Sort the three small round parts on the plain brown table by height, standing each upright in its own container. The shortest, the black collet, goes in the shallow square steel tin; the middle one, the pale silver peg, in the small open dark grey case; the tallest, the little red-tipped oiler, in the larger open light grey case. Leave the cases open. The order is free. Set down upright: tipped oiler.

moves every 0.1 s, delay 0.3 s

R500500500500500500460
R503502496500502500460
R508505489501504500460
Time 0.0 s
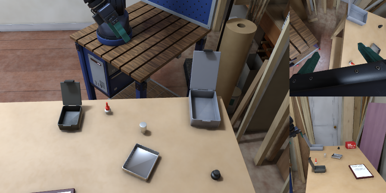C546 R481624445553583482532461414110e458504558

R515509479502508500460
R521512470503511500475
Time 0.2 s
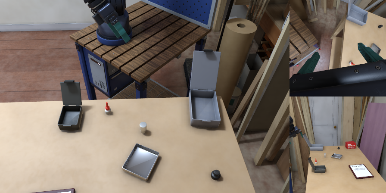C546 R481624444553583482532461414103e459504558

R527515463503515500500
R531517457504518500500
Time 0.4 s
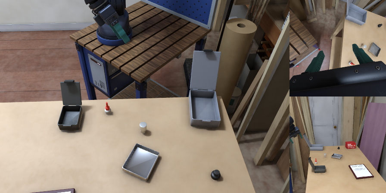C546 R483625442552583481529462412070e459504555

R534519454504520500500
R534519452505522499500
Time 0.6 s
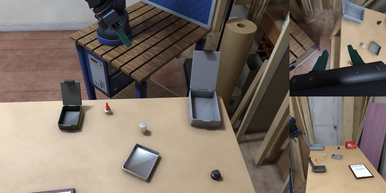C546 R487628436550584479522464409056e459505549

R534519453505522499500
R533518454505522498500
